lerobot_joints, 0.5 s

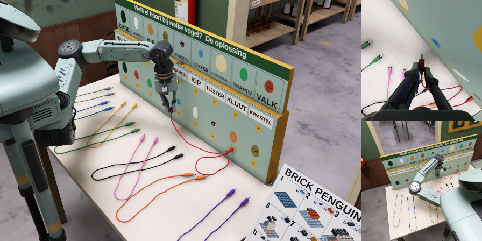R joints -58 105 76 113 -106 -90 -107, 680 -28 127, 10 -6 -99, 74 -66 12, 11. Torso joints 603. Base. Camera -58 -990 922, 52 63 -58, 77 -64 0
{"j1.pos": -57.6, "j2.pos": 104.6, "j3.pos": 76.4, "j4.pos": 113.3, "j5.pos": -105.9, "j6.pos": -90.2, "j7.pos": -106.9, "grip.pos": 10, "t1.pos": 603.1, "forward.pos": 0.0, "left.pos": 0.0, "turn_left.pos": 0.0}

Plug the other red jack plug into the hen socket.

{"j1.pos": -47.6, "j2.pos": 107.2, "j3.pos": 70.2, "j4.pos": 105.4, "j5.pos": -112.0, "j6.pos": -101.7, "j7.pos": -75.8, "grip.pos": 0, "t1.pos": 603.7, "forward.pos": 0.0, "left.pos": 0.0, "turn_left.pos": 0.0}
